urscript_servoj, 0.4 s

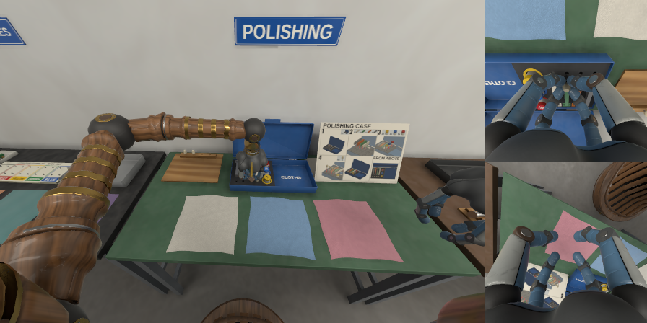R joints 107 91 -67 133 106 -106 -41, 359 -530 1079, 0 0 -100, 34 94 0, 50, tips 0 -35 179, 34 0 179, 0 34 179, -34 0 179. L joints 25 94 -94 108 81 -84 39, 657 -16 935, 21 0 -98, -69 71 -14, 12, tips 0 16 179, 15 0 179, 0 -16 179, -18 1 178. Torso joints 241. Base. Camera 119 0 1494, 75 3 -66, 4 -100 0
servoj([1.8593, 1.5812, -1.1769, 2.3159, 1.8492, -1.8475, -0.7243]) # right
rq_move(190) # right
set_thumb([0.000, -0.035, 0.179]) # right
set_index([0.034, 0.000, 0.179]) # right
set_middle([0.000, 0.034, 0.179]) # right
set_ring([-0.034, 0.000, 0.179]) # right
servoj([0.4295, 1.6443, -1.6421, 1.8807, 1.4095, -1.4574, 0.6832]) # left
rq_move(239) # left
set_thumb([0.000, 0.016, 0.179]) # left
set_index([0.015, 0.000, 0.179]) # left
set_middle([0.000, -0.016, 0.179]) # left
set_ring([-0.018, 0.001, 0.178]) # left
set_torso([0.241])
set_base([0.000, 0.000, 0.0000])

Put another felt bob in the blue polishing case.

servoj([0.4312, 1.6333, -1.6513, 1.8837, 1.3959, -1.4521, 0.6865]) # left
rq_move(255) # left
set_thumb([0.000, 0.007, 0.174]) # left
set_index([0.001, 0.000, 0.171]) # left
set_middle([0.000, -0.004, 0.173]) # left
set_ring([-0.007, 0.001, 0.172]) # left
set_base([0.000, 0.000, 0.0002])
